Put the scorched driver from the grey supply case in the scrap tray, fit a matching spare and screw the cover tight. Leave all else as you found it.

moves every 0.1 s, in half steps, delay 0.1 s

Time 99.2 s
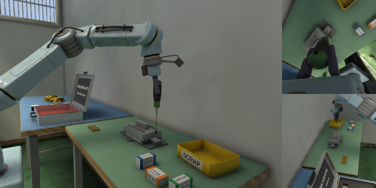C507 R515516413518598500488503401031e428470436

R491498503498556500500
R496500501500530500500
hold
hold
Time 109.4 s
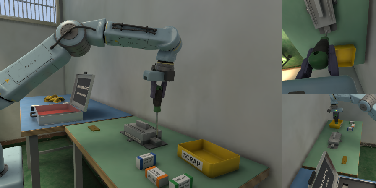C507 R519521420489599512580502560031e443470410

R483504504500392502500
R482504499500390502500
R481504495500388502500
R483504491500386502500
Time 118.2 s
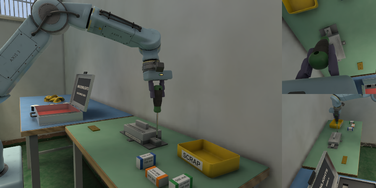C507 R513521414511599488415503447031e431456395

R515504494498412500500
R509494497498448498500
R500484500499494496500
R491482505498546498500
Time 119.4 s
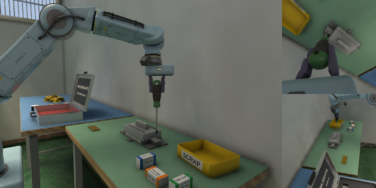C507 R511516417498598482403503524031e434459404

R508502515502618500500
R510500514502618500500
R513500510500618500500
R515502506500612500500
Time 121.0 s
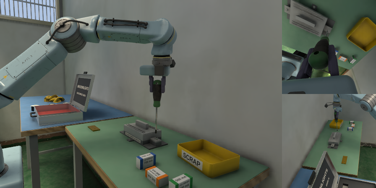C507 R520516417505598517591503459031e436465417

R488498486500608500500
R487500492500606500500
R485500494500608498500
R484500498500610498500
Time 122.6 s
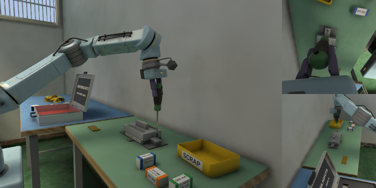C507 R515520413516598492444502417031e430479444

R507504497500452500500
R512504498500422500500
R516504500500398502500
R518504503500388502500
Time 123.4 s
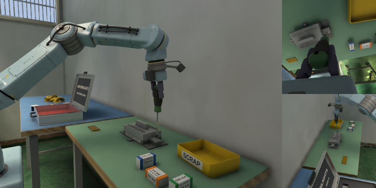C507 R519521414514598511556502417031e432466425

R506506515500392502500
R502506516500392502500
R500506516500392502500
R496506516500392502500
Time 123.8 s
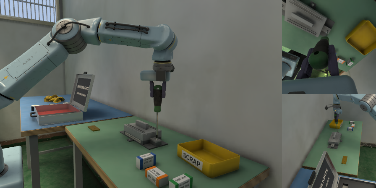C507 R520520417501599517599502485031e438467415

R492506515500392502500
R490506513500392502500
R486506510500394502500
R485506508500394502500
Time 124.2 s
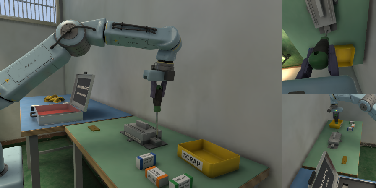C507 R519520420489599511579502562031e443470410

R483506504499390504500
R484506502499388504500
R482506497500386502500
R483506493500384502500
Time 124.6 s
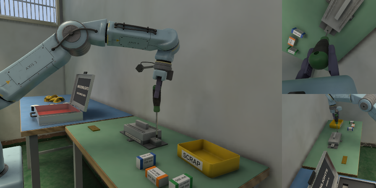C507 R516520421483599499507502600031e444470409

R485506490500382502500
R488506486498382502500
R490506484498382502500
R495506481500382502500
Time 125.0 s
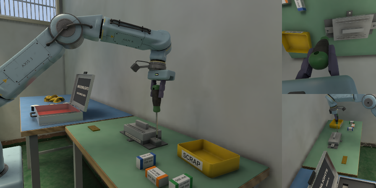C507 R512521420491599486428503569031e438464406

R499506480500382502500
R503506482498382502500
R507506483498384502500
R511506483498386502500
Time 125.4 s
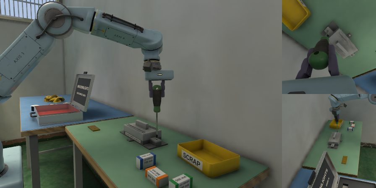C507 R512521416505599484401503486031e433457400

R512506488500390502500
R514506490500396502500
R513506494500412500500
R507506497500450500500
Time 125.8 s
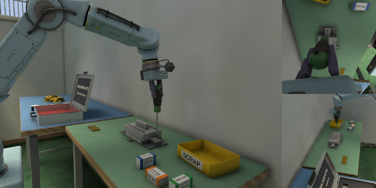C507 R514520413515599492443502418031e431455391

R502506498
hold
hold
R502486500
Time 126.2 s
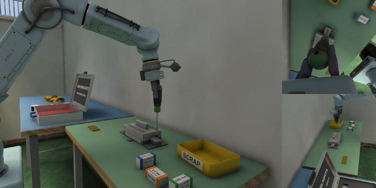C507 R515520413517598496463502407031e431455389

R500464500500502500500
R497442504500512500500
R495434509500528500500
R489452521500554500500
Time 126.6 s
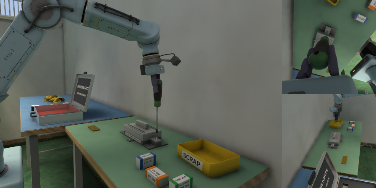C507 R515513413517598495459502409031e429454389

R482474526500576500500
R481490534500590500500
R479496535500596500500
R476500537500600500500
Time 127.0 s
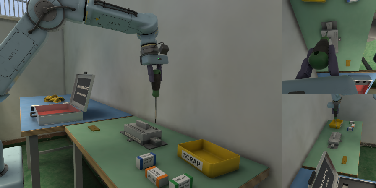C507 R511506419512599488418503442031e429454397

R476498539500602498500
R476500539500602500500
R476502539500602500500
R478500539500600500500
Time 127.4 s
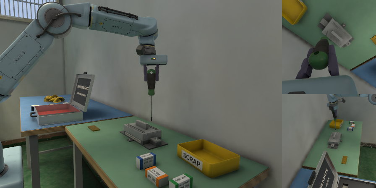C507 R506506427500599483401502516031e430457406

R476500541500602500500
R476500541500602500500
R477500543500602500500
R480500541500600500500
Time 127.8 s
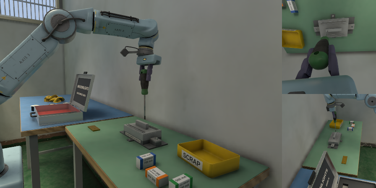C507 R501506436488599488441502580031e431460413

R480500539500598500500
R480500539500594500500
R480500539500594498500
R482500538500594498500
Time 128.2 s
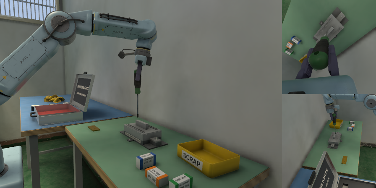C507 R496506445483598499511503599031e429460417

R483500536502592500500
R485504536502590500500
R485508534500590500500
R488516528500584500500
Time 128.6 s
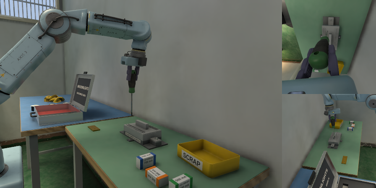C507 R492507453487598511573502568031e422457421

R493524521500576500500e468494528
R496532512500566500500
R499542506500554500500
R500536500500538500500
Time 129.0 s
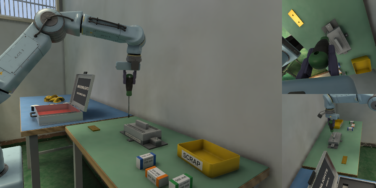C507 R491512458495599516599503517031e416455426

R500518500500518500500
hold
hold
R503508507
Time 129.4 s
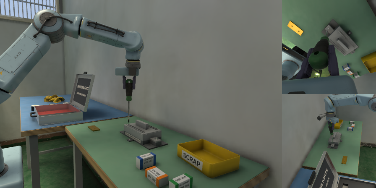C507 R491517458498599517600502500031e414456428

R506516511
R507518509
R502512502
R500514500
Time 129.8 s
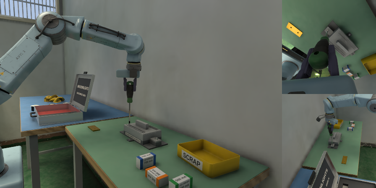C507 R492520460497599517600503500031e415457430

R500516502500496500500
R499510504500476500500
R497508508500452500500
R495508509500424500500
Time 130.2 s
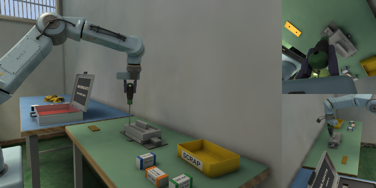C507 R492521460496599517600502507031e416457430

R492508513498402500500
R488508512498392500500
R487508508500390500500
R485506506500388502500
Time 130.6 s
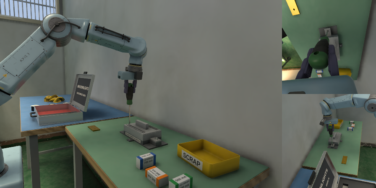C507 R490522463487599510573502568031e421459427

R485506504500386502500
R484506500500386500500
R482506495500384500500
R485506492500380500500
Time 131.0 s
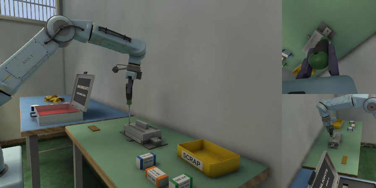C507 R486521464483599497497503600031e424461426

R488506488500380500500
R492506487500382502500
R494506485500382502500
R498506484500382500500
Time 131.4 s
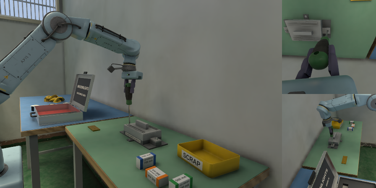C507 R483521461492598485420503560031e422457423

R501506482502380500500
R507506483500380502500
R510506485500382502500
R512506488500384500500
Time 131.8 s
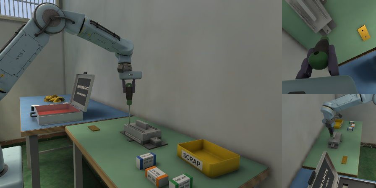C507 R483521458507599484403503476031e419452416

R514506490500386500500
R515506494500392500500
R516506498500398500500
R516506500500406500500
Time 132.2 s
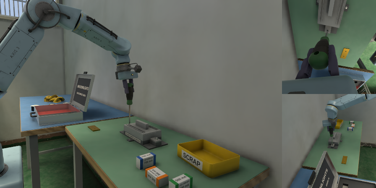C507 R486521455516599494454502411031e418449407

R510496501500442500500
R504486501502486500500
R494482501502538500500
R488488500500578498500
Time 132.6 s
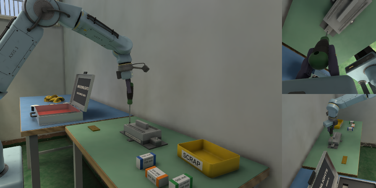C507 R488520455517599501495502400031e419449403

R485490504500596498500
R485490506500602500500
R487492508500608500500
R488494514500614500500
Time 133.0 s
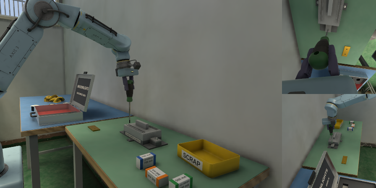C507 R485518456514599491433503425031e417449409

R490496515500616500500
R494500515500618500500
R497500518500618498500
R501500518500616498500
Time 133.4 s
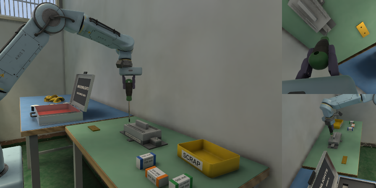C507 R483517459502599483400502505031e419453418

R506500515502616500500
R510502514502618500500
R512500512500616500500
R513500510500614500500
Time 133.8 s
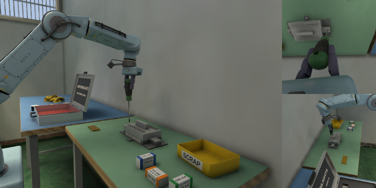C507 R484517462488599489441502581031e422458423

R515500506502610500500
R516500500502610500500
R514500498500608500500
R513498496500606500500
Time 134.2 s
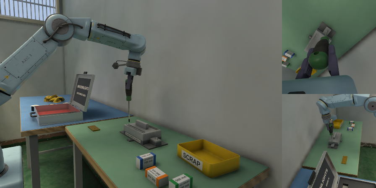C507 R487517464483599502523502597031e423460425

R513500492500606500500
R512500490500606500500
R510498487500606498500
R506498487500606498500
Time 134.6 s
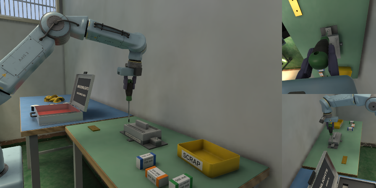C507 R490517462489599513586502551031e420458426

R502498484500604500500e461490518
R500500484500602500500
R498498486502602498500
R496498485502604498500
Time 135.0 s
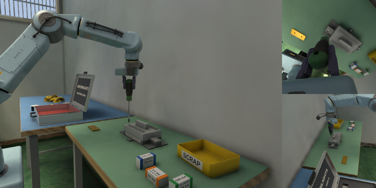C507 R491517459502599517597502474031e412455430

R492498487500602500500
R490500488500602500500
R487500492500604500500
R485500494500606500500
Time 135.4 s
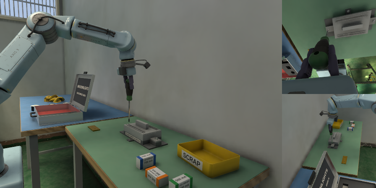C507 R489517456514598511550502413031e403455437

R486500496500592500500e470538566
R488500498500570498500e478548569
R492500501500542500500e486540551
R496500499500516500500
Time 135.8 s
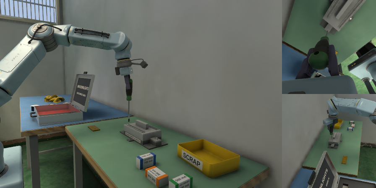C507 R486517455517598500484503401031e396463451

hold
hold
R502502500
R506512499e506514513
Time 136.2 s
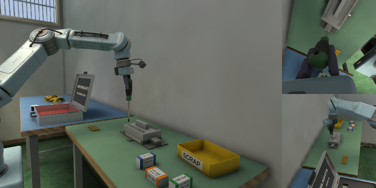C507 R486517455517598499477503403031e395466453

R509524497e509528524
R506526499e505528523
R502518500500496500500e501520518
R502510500500478500500e503506505
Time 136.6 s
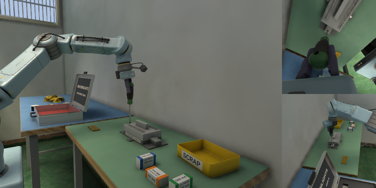C507 R487521455517598499477503403031e397470457

R506506501500454500500e506486485
R512504504500422500500
R515506506500398502500
R515506508500388502500
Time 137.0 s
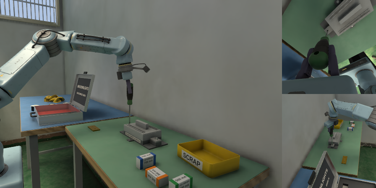C507 R489522455517598506522502402031e398467454

R512506512500388502500
R510506516498390502500
R508506517500390502500
R503506519500390502500
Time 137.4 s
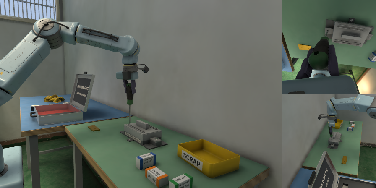C507 R491521458506599516587502451031e407460440

R499506518500388502500
R493506517500388500500
R489506517500386500500
R487506516500386502500
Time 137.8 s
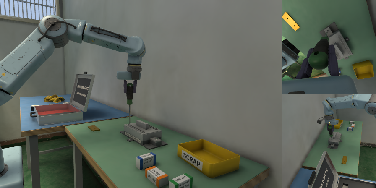C507 R491521461493599515595502532031e416459433

R486506512500386502500
R483506508500388502500
R481506505500388502500
R482506501499388504500
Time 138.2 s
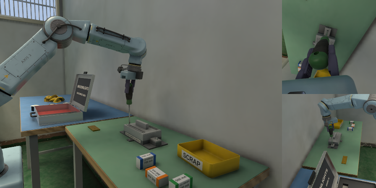C507 R488521464485599503537503593031e421461430

R481506495499384504500e499496496
R481506491500382502500
R484506487498382502500
R488506486497382504500
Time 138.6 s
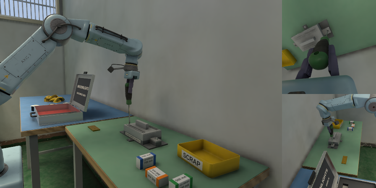C507 R484521463488599490453503588031e421459428

R492506483497382504500
R497506481498382502500
R501506480498382502500
R505506481498382502500
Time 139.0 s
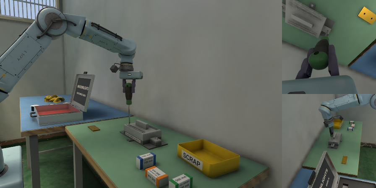C507 R483521459500599484402503518031e418455422

R511506481498382500500
R514506486498382500500
R518506489498384500500
R517506492498390500500
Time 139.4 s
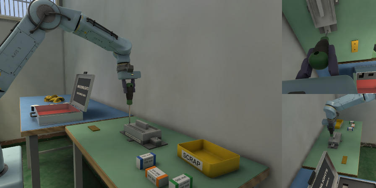C507 R484521456512599489424503436031e416450414

R519506497498396498500
R518508501498400498500
R514500502498426498500
R504490503501468496500
